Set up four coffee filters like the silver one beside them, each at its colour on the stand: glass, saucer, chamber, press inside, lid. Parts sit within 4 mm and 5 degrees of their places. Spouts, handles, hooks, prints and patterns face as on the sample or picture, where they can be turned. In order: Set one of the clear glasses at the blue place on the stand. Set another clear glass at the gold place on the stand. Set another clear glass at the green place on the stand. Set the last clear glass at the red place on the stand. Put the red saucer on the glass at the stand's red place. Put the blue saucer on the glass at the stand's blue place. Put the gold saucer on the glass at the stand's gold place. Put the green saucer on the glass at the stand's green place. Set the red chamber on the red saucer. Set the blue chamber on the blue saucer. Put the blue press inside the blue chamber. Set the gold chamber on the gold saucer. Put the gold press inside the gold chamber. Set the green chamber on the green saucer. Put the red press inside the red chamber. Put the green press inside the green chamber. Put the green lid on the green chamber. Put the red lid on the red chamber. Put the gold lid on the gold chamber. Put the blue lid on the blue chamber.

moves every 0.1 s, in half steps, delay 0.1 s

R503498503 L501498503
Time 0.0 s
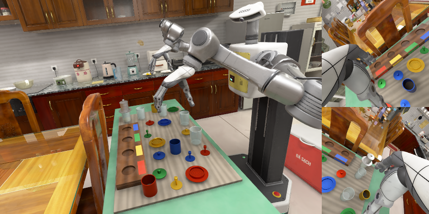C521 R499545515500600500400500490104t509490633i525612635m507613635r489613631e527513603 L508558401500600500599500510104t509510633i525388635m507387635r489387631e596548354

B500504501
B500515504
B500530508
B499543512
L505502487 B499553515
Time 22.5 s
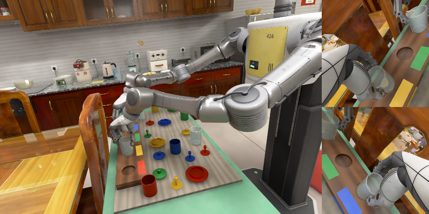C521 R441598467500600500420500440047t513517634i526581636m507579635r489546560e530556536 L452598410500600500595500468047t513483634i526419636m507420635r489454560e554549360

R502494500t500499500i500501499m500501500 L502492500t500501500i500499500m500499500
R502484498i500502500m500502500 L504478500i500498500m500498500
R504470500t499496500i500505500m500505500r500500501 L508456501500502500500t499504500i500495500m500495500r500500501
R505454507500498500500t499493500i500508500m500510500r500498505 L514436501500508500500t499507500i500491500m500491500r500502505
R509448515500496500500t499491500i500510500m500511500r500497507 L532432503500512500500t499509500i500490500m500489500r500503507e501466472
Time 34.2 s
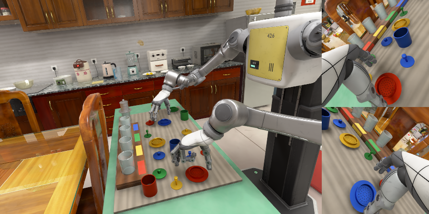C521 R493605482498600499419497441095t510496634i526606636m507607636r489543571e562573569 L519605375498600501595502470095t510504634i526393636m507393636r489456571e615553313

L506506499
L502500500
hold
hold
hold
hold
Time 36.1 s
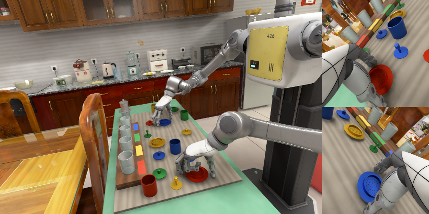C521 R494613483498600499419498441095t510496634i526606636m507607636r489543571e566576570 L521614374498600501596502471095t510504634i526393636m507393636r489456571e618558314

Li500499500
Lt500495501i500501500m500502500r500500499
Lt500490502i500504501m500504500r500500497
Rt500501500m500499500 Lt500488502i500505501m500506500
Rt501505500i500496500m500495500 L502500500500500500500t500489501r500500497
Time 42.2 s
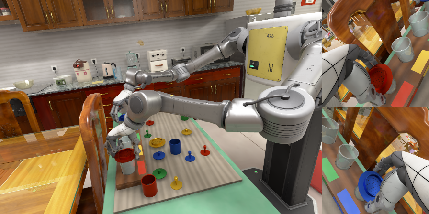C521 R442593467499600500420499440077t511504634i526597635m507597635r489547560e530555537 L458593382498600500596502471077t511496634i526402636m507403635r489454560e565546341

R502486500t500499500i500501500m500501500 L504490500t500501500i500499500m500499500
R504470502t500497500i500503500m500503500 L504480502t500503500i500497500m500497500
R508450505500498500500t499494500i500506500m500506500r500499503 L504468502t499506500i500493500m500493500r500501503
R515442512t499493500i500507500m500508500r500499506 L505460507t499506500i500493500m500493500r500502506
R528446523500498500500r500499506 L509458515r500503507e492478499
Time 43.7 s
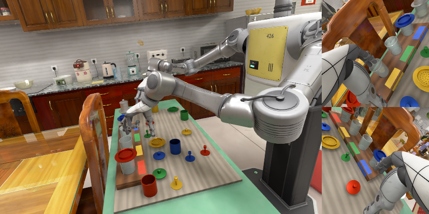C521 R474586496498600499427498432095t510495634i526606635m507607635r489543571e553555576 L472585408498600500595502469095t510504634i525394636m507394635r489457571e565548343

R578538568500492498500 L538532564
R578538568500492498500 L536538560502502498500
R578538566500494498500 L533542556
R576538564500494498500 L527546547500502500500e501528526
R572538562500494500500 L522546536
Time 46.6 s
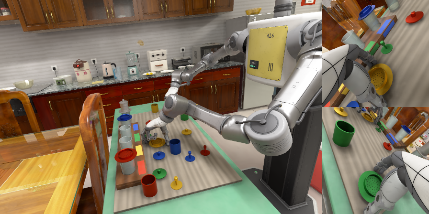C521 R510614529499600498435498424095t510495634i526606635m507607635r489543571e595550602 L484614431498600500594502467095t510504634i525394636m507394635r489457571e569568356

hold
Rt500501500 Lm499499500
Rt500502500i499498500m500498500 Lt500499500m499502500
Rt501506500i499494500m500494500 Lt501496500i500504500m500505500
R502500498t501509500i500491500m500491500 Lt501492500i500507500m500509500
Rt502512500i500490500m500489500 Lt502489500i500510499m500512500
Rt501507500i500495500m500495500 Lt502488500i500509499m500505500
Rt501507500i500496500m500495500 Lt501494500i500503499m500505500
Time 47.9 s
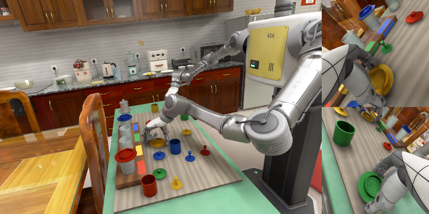C521 R511614529499600499435499424077t511502634i526595635m507596635r489544569e595550602 L484614431498600500594502467077t511498634i526406636m507405635r489457570e569568356

Rt501515500m500496500r500500497 Lt501485501r500500497
Rt501515500r500500497 Lt501486500r500500497
Rt501515500r500501497 Lt501486500r500500497
Rt500515500i500494500r500501497 Lt501486500r500499497
Rt500515500r500501497 L500498498t501486500r500499497
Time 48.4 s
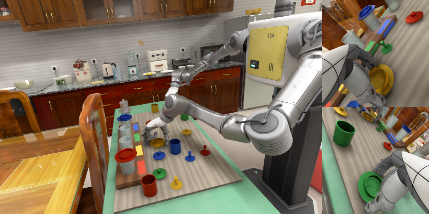C521 R511614529499600499435498424076t511503634i525595635m507595635r489544565e595550602 L484614431498600500594502467075t511498634i526406636m507406635r489457565e569568356

Rt500515500r500501497 L500486498t501486501r500499497
Rt500515500 L500468498t501486500r500499498
Rt500515500r500501499 L498440496t500487500
Rt500515500r500501499 L491418491t500487500i499507499r500498499e475456485
Rt500515500 L474408481t500487500e467442487
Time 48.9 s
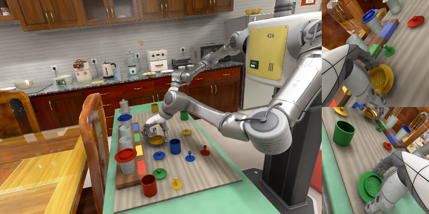C521 R510614529499600499435498424076t511503634i526594635m507595635r489546561e595550602 L484608430498600500594502467075t511497634i526405636m507406635r489455561e567565355

Rt500515500 L455412471t500487500e465438490
Rt500515500 L434426459502498500500t500487500i499507500e466440497
Rt500515500 L421440450t500487500
Rt500515500 L415456443500498500500t500487500
Rt500515500 L415470443t500487500
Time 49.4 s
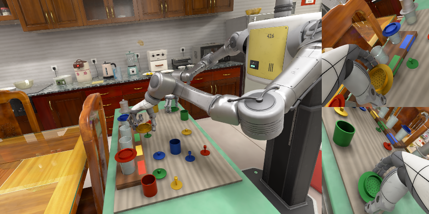C521 R510614529499600499435498424076t511503634i526594635m507595635r489546560e595550602 L470588422498600501595502468075t511497634i526405635m507406635r489454561e559550352

Rt500515500 L427488450t500487500
Rt500515500 L442504460500498502500t500487500
Rt500515500 L464516474t500487500
Rt501515500 L483522486t500487500
Rt501515500 L496516496t500487500
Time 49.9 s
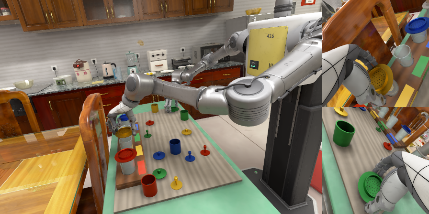C521 R510614529499600499435498424076t511503634i526594635m507595635r489546560e595550602 L452586411499600501595502469075t511497634i526405635m507406635r489454561e554543357

Rt501515500 Lt500487500
Rt501515500i499494500 L502500500t500487500
Rt501515500 Lt500487500
Rt501515500 Lt500487500
Rt501515501m500496500 Lt500487500
Rt501515501 L504500498t500487500
Rt501515500 L506506497t500487500
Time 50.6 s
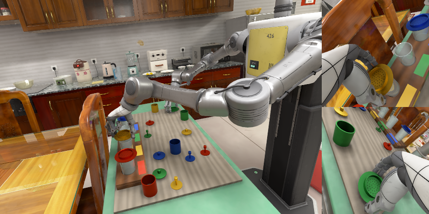C521 R510614529499600499435498424076t511503634i526594635m507595635r489546560e595550602 L452588410498600501595502469075t511497634i526405635m507406635r489454561e554544358

Rt501515500 L506510497t500487500
Rt501515500 L504514498t500487500
Rt501515500 L502514498t500487500
Rt501515500 L502514498498500500500t500487500
Rt500514500 L502512498t500487500
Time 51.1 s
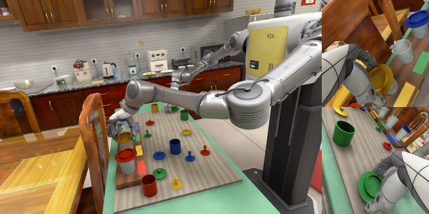C521 R510614529499600499435498424076t511503634i526594635m507595635r489546560e595550602 L452591410498600500595502469075t511497634i526405635m507406635r489454561e554546358

Rt500515500 L502508498t500487500
Rt500515500 L502504498t500487500
Rt500515500 L502500498t500487500
Rt500514500 Lt500487500
Rt500514500 Lt500488500
Rt500514500 Lt500488500
Rt500515500 Lt500487500
R500498498t500515500 Lt500491500i499505500m500504499
R500488498t500515500 Lt500497500i500502500m500501500
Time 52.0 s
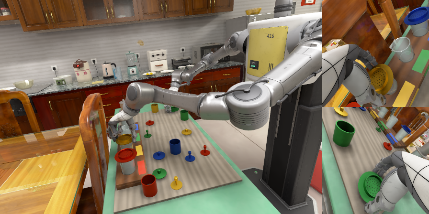C521 R510614529499600499435498424076t511503633i526594635m507595635r489546560e595550602 L452593410498600500595502469075t511497634i526405635m507406635r489454561e554547358

R500474496t500514500 Lt500501500i500499500m500499500
R495456487t500514500i499493500m500495499
R486444475t500514500 Lt500501500i500499500m500499500
R471442453500502500500t500514500 L502490498t500501500i500499500m500499500
R456446433500504500500t500514501 L502480496t500503500i500497500m500497500
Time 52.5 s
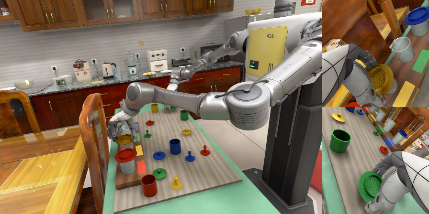C521 R509606526499600498435498424076t511504633i526595635m507595635r489546560e592547603 L452593410498600500595502469079t511498633i526404635m507404635r489454561e555547358

R448454420500504500500t500514501 L507466491t499505500i500492500m500493500r500501503
R444460418500504502500t500513501 L512460481t499505500i500492500m500492500r500502506
R444466416500504502500t500513500 L520458464502498500500t500502500r500503507
R444468414500506502500t500514500 L530462447500496500500r500502506e521484454
R443472410500506500500t500514500 L539468434500494498500r500501505e528484445
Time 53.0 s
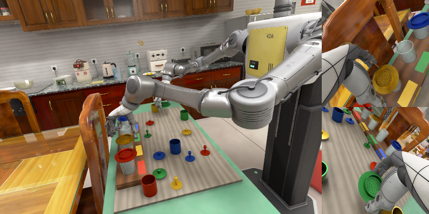C521 R495595507499600499432498427076t511503634i526595635m507595635r489546560e572555591 L454585406498600500595502469092t510504633i526395635m507396635r489456566e556544353

R443474412500506500500t500513500m501495500 L542474426500494498500r500500503e534486441
R443478412500506502500t500513500 L542480424500494498500e540490442
R443478412500506502500t500513500 L542484422500492498500
R443480412500506502500t500513500 L544488422500492498500
R442480414500506502500t500513500 L544494420500492498500
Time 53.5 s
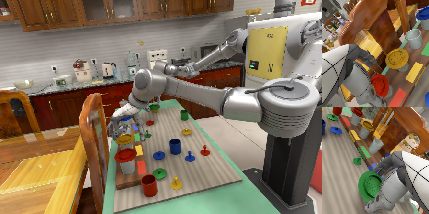C521 R479590484499600499428499431076t511504634i526595635m507596635r489546560e550560570 L464579388498600500597502475092t510503633i526395635m507395635r489457571e566541337

R442484414500506502500t500513500 L544502422500492498500
R440484414t500513500 L542512426500494498500
R440486414498504502500t500513500 L537524433500494498500
R440488414498506504500t500513500 L532536443500494498500
R442492416500506504500t500513500 L525548456500494500500
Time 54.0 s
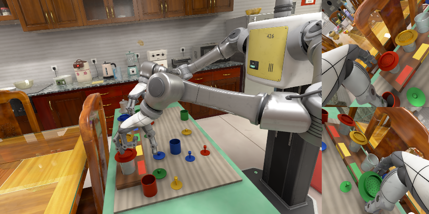C521 R463585460500600499425499434076t511504634i526595635m507596635r489546560e534558545 L474581368499600500598501481092t510503633i526395635m507395635r489457571e580541325

R444496418500504502500t500513500 L519554470500496500500
R449502429500504502500t500513500 L512554481500496500500
R459508444t500513500 L509548491
R473514465t500513500 L504534498500498500500
R485516484498502502500t500513500 L504520502
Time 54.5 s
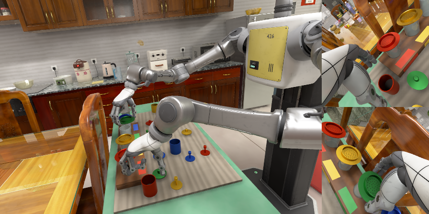C521 R449585440499600500423499437076t511504634i526595635m507596635r489546560e526553522 L478595360499600500599501485092t510503633i526395635m507395635r489457571e587548323

R496512498t500513500 L502508504
Rt500513500
R502500502t500513500
R502500502500500502500t500513500
Rt500513500m500495499
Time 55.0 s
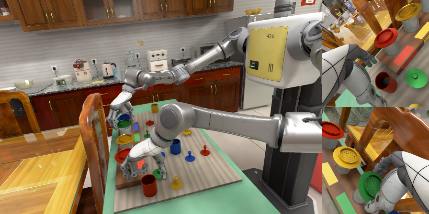C521 R447588437499600499422498437076t511504634i526595635m507596635r489546560e526554518 L479598360500600500599500486092t510503633i526395635m507395635r489457571e587549323

Rt500513500
Rt501513500
Rt501513500
R502496504t501513500 L502496504
R501496506t501513500
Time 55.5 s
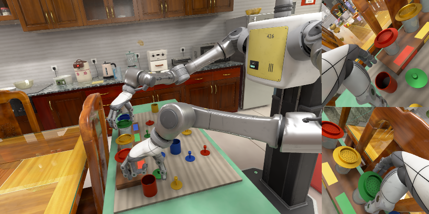C521 R447588437498600499422498437076t511504634i526595635m507596635r489546560e526554518 L479598360500600500599500486092t510503633i526395635m507395635r489457571e587549323

Rt501513500
Rt501513500 L502498504
Rt501513500
Rt501513500
R504500502t501513500 Lt501495500i500504500m500503500
R504504504t501513500 Lt501492500i500508500m500507500
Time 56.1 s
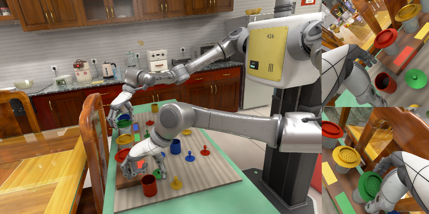C521 R447588438498600499422498437076t511504634i526595635m507596635r489546560e526554519 L479598360500600500599500486092t510503633i526395635m507395635r489457571e587549323

R504510504t501513500 Lt502489500i500510500m500510500
R504514504500500498500t501513500 Lt502489500i500511500m500510500
R504514502t501513500 L502500502t502489500i500511500m500510500
R502514502t501513500 L502508502t502489501i500511500m500511500e491498505
R502512502t501513500m499495500 L502518502t502489501i500510500m500511500
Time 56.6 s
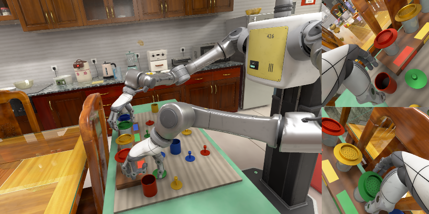C521 R447591438499600499422499437076t511504634i526595635m507596635r489546560e527555519 L479598360500600500599500486063t512489633i526410635m507408635r489457571e587550323

R502508502t501513500 L502524502t502490500i500510500m500511500
L504528504t501492500i500505500m500505500
Rt501513501 L504526502t500503500i500505500m500505500
Rt501513501 L504530502t500499500i499500500m500501500
Rt501513501i499492501 L502530500t501493499i499503500m500503499r500500498
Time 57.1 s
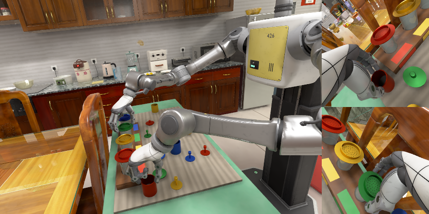C521 R447593438499600499422499437076t511504634i526595635m506596635r489546560e527556518 L479603360499600500599501485043t514480634i526420635m507421635r489457571e587551324

Rt501513500m501495500 L500514500t501488498r500500497
Rt501513500 L502502502t501487498i500505499m500503499r500500497
Rt501513500 Lt501487498i500506499m500504499r500500497
Rt500513500 Lt501487498r500500497
Rt501513500 Lt501488498r500500497
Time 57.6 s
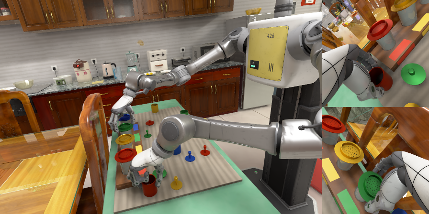C521 R447593438499600499422499437076t511504634i526595636m507596635r489546560e527556518 L479607360500600500599500486042t514479634i526420635m507422635r489457567e587553325

R502500502t500507500i499496500m500497500 L502496502t501488498r500499497
Rt500501500i500499500m500499500 L502488502
Rt500499500i500501500m500501500 L502474502t501488498r500499497
L502456502
R504492502i500501500m500502500 L502440504500502500500
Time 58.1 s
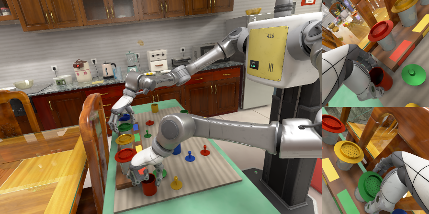C521 R447593438499600499422499437078t511502634i526596636m507596635r489546560e527556518 L479605360500600500599500486042t514479634i526420635m507422635r489456563e587552325

R502480502t500499500i500501500 L497426506500504500500t501488498i499507499r500499499
R506464501t499496500i500505500m500504500 L493420511500506500500
R514454497t499494500i500507500m500507500r500498505 L488418515498508500500
R531456491500498500500t499496500i500506500r500497507 L484426522498508500500t501488498r500499499
R550464481500496500500t500499500r500498508 L475436532500506498500
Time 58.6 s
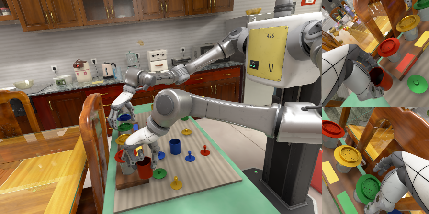C521 R448587438499600499422498437087t510498634i526601636m507601635r489546561e526554519 L477587362499600500598501481042t514479634i526420636m507422635r489454561e584543322

R571480471500492500500r500499506 L468452539500506498500
R586498464500490500500i499501500r500500504 L459466546500508500500
R594512461502490498500 L455482552500508502500
R599520458502490498500r500500501 L452490553500506502500
R597524458500490498500 L457496550500504500500
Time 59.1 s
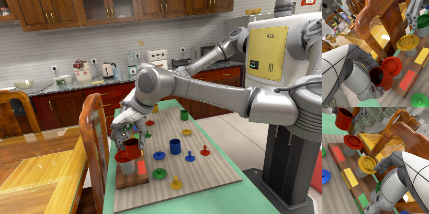C521 R466584430498600499426498432092t510497634i525605636m507605635r489543570e529559521 L467576372500600500597500475042t514479634i526420636m507422635r489454560e572538330

R597528460500488498500e519532490 L464500543500504500500
R595530459500488498500e517530488 L475504532
R595532459500490498500 L486506521500502502500e480498522
R588530463500492498500 L493508511
R573528469500494498500
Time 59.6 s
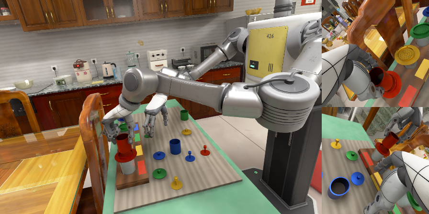C521 R491591418499600500433499426092t510497634i525605636m507605635r489543571e534568518 L458577382501600500596499472042t514479634i526420636m507422635r489454560e563537339

R557526476500494498500
R538522486
R521514494
R508506499
hold
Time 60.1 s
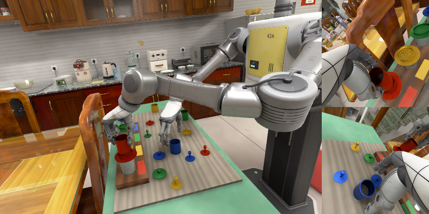C521 R504598413500600500436500423092t510497634i525605636m507605635r489543571e539574515 L458578382500600500596500472042t514479634i526420636m507422635r489454560e563537339

hold
Rt500502500m500499500 L502502500
Rt501505500i500496500m500495500 L502508500
Rt501508500i500493500m500492500 L502512502
Rt502510500i500491500m500490500 L502516502
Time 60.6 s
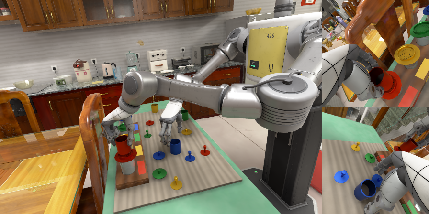C521 R504598412500600500436500423086t510500634i525603636m507602635r489543571e539574515 L458580382500600500596500472042t514479634i526420636m507422635r489454560e563538339

R502506502t502510500i500490500m500489500 L502516502
R502516502t502511500i500490500m500489500 L502514502
R502524500t502511501i500490500m500489500 L500510502
R502528502t502511501i500490500m500489500 L500506502
R502528502t501509500i500490500m500489500
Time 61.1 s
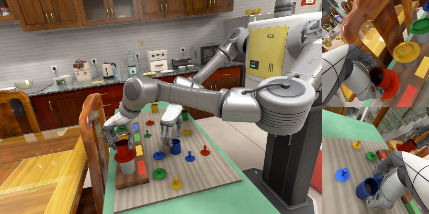C521 R504602412500600500436500423053t513517634i525587636m507584635r489543571e540575515 L457583382500600500596500472042t514479634i526420636m507422635r489454560e563540340

R502526502t501507500i500495500m500495500 L502500500
R502520500t500498500i500494500m500501500
R502516500t500502499i500497499m500498499
Rt500507498i500496499m500495499r500501498
Rt501513498i500495499m500493499r500500497
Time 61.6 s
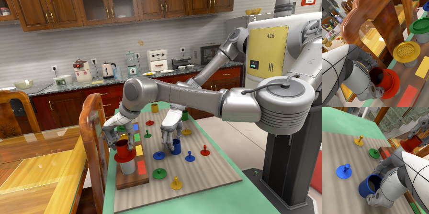C521 R504607412500600500436500423044t513520634i525580636m507579635r489543571e542578515 L457584381500600500596500472041t514479634i526420636m507422635r489454560e563540340

Rt501513498r500500497 L502500502
Rt501513498r500500497
Rt501512498i499494499m500494498r500500497 Lt502491499i499506499m500503500
Rt501512498r500500497 Lt501497500i500502500m500501500
Lt500501500i500499500m500499500
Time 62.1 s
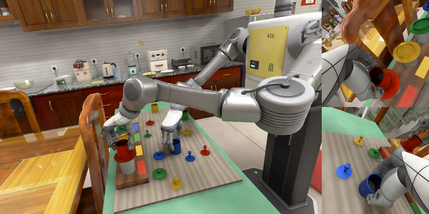C521 R504607412500600500436500423042t514521634i526579635m507578635r489544565e542578515 L457583382500600500596500472042t514479634i526420636m507422635r489454560e563540340

Rt501512498r500501497
Lt500501500i500499500m500499500
Li500499500m500499500
Rt501512498r500501498 Lt500503500i500497500m500497500
Lt499506500i500493500m500493500r500501503
Lt499505500i500494500m500493500r500501506
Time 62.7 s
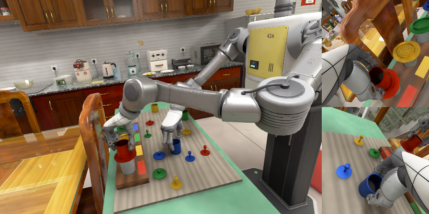C521 R504607412500600500436500423042t514521634i526579635m507578635r489545562e542578515 L457584382500600500596500472048t513482634i526417636m507419635r489454560e563540340

Rt501512498r500501499 Lt500502500r500501506
Li499500500r500501506
Lr500501505
R502498502 L502494502r500501504
R502486502 L502480502
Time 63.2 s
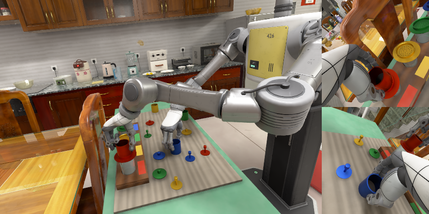C521 R504607412500600500436500423042t514521634i526579635m507578635r489546560e542578515 L457584382500600500596500472057t513485634i525413636m507413635r489456570e563540340

R502474502 L502466502
R502468500 L504462502
R504472500 L504466502
R502482502 L502478502
hold
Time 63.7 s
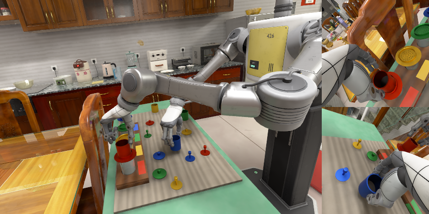C521 R504602412500600500436500423042t514521634i526579635m507578635r489546560e540576515 L457576381500600500596500472057t513485634i525413636m507413635r489456571e563537340

hold
hold
R500486504 L504486502t500498500i500502500m500502500
R495472508 L506476503t501495500i500505500m500505500
R480462522 L516470506t501492500i500508500m500508500
